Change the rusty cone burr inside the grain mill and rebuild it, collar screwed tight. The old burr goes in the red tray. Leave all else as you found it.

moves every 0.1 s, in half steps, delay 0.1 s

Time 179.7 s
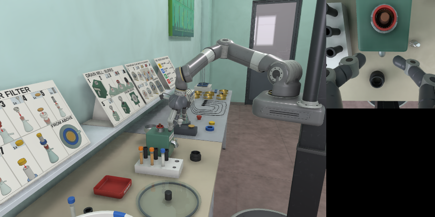C516 R509607544479597508536500593050t500461675i530624657m500534678r470619662e591512606

R439498528505512511500t500504500m500495500e480506487
R454502521504510509500t500504500e483508489
R468504514503508508500t500505500m500495500e487506492
R483508507503506505500m500495500e489508495
R494516502t500504500m500495500e494508499
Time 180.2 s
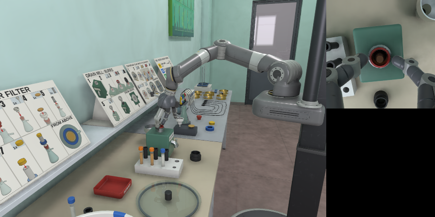C516 R495606550473595514546500589041t500465676i530625657m500530678r470625657e586513603

R500516500t500505500m500495500
Rm500501500
Rt500502500i500499501m500495499
Rt500507498i500496503m500487496r500497503
Rt500511497i500492507m500478493r500492506
Rt500512496i500493506r500491508
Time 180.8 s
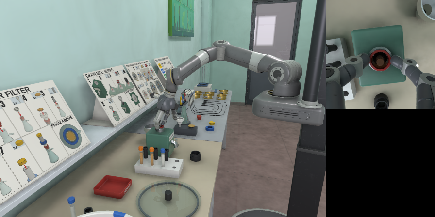C516 R495608550472595515546499589035t500469676i530624658m500527678r470624658e585514602

R500502500t500513496i500492506m500478493r500492506
R500492500i500492506m500479493r500492506
R500474500i500492506r500492505
R500458500t500511497i500492505m500482494r500492505
R500450500t500507499i500493505m500488497r500492505e512476500
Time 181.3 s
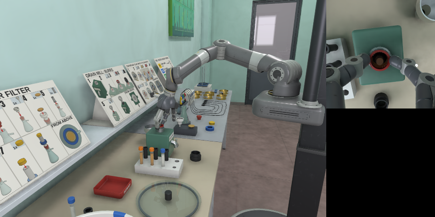C516 R495606550473595515546500589033t500469675i530612667m500526678r470611668e586512602

R508456502t500508498i500496502m500486496r500492505
R522472507499502498500t500510497i500497502m500484495r500492504
R543488515t500512496i500501499m500482494r500495502
R568498523t500513496m500480493r500497501e554484531
R581508528500504500500t500514496m500479493r500496502e562490536
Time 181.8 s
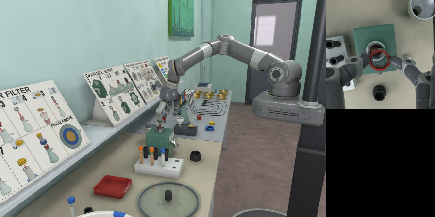C516 R500597552473595515547500588033t500469676i530602674m500526678r470599675e592505604

R585520528499506498500t500513496e562492533
R581534521499508498500e550498525
R576548514499512498500e537502519
R573562509500514500500e524512515
R570570509500512500500e520520516
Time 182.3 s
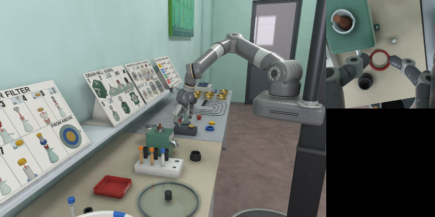C516 R522604558474595516553501585033t500469676i530603673m500526678r470595676e607504612

R563576509500508500500e514534517
R552582509e508548519
R539586505502504499500e499558520
R528584503e490564514
R518576502500502500500e488558508
